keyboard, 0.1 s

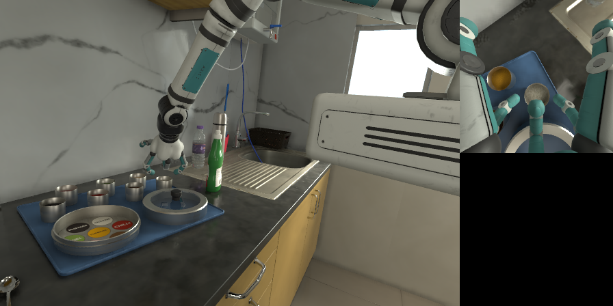R -202 268 877, -19 83 52, 79 44 -43, 104, tips 0 -118 127, 112 -36 130, 24 33 147, 12 -17 93, -39 -12 146. Base. Camera 1204, 2 22 98, 100 -9 0

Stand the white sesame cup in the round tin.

> d1 f5 s2
